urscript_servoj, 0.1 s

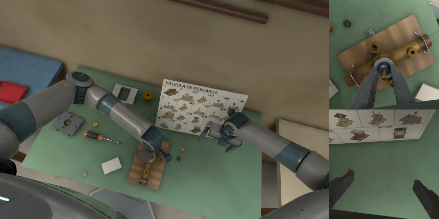R joints 86 53 -119 107 77 -60 58, 534 -338 149, 0 0 -100, 0 -100 0, 128. L joints 59 7 -99 109 56 -89 3, 378 -75 108, 0 0 -100, -98 21 0, 29. Torso joints 926. Base. Camera 165 -131 1037, 45 8 -89, 36 -93 10
servoj([1.5003, 0.9202, -2.0811, 1.8603, 1.3418, -1.0456, 1.0140]) # right
rq_move(0) # right
servoj([1.0250, 0.1196, -1.7313, 1.8993, 0.9831, -1.5488, 0.0535]) # left
rq_move(198) # left
set_torso([0.926])
set_base([0.000, 0.000, 0.0000])

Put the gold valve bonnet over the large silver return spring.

servoj([1.0785, 0.1167, -1.6794, 1.9701, 1.0539, -1.6146, 0.0915]) # left
set_base([0.000, 0.000, 0.0003])
